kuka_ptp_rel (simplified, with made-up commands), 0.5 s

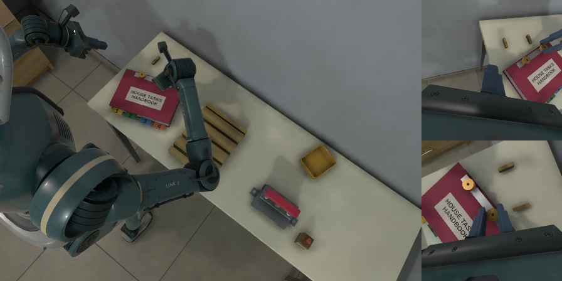R joints 43 27 -48 98 -115 79 -29, 476 -43 869, 10 51 -86, 98 -19 0, 22. L joints 8 35 -17 135 -147 80 14, 432 168 926, 62 -33 -71, -46 -89 1, 0. Torso joints 397. Base. Camera 98 -436 1755, 31 14 -94, 57 -82 6

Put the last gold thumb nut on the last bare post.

R: PTP_REL {A1 -0.11, A2 -0.27, A3 -0.31, A4 0.26, A5 -0.41, A6 -0.10, A7 0.51}
R: GRIP(0.2)
L: PTP_REL {A1 -0.06, A2 0.04, A3 0.08, A4 -0.02, A5 0.07, A6 -0.08, A7 -0.04}
L: GRIP(0.5)
